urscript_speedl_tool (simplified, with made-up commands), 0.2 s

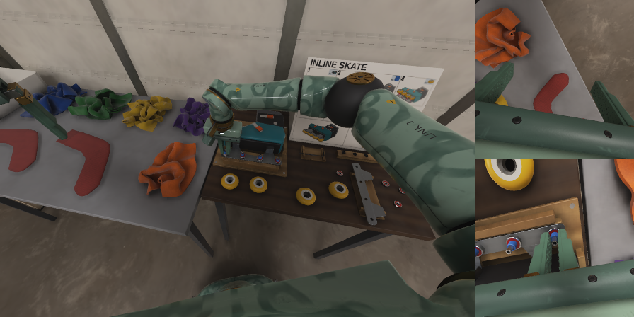R -44 458 387, 1 100 1, -98 0 19, 11. L -366 208 183, 0 100 0, -81 0 -59, 110. Base. Camera 1316, 0 80 61, 100 0 0

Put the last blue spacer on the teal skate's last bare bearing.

right: speedl(in_tool([0.000, 0.000, 0.003, 0.00, 0.00, 0.00]), a=5)
right: rq_move(137)
left: speedl(in_tool([0.000, 0.000, 0.000, 0.00, 0.00, 0.00]), a=5)
left: rq_move(0)
set_base([0.000, 0.000, 0.00])
